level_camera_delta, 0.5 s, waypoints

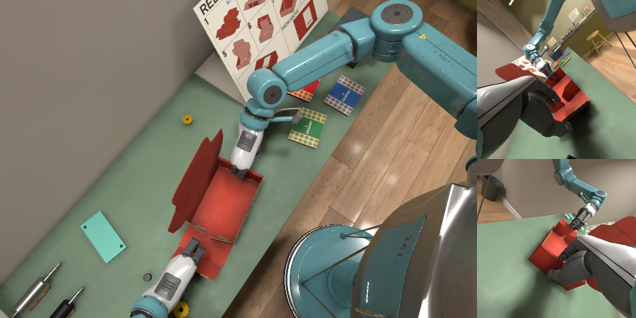R 11 743 219, -7 99 -12, -44 -14 -89, 0, tips 15 40 123, 16 59 125, 7 45 63. L -100 713 -2, 12 96 25, -41 28 -87, 46, tips 16 -16 124, 21 -78 126, 4 -75 123. Base. Camera 770, 0 95 32, 100 0 0

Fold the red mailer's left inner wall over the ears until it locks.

R504514499500500498501t501511496i502487496m499499506 L503513506500500500502t500500500i499500500m500496503
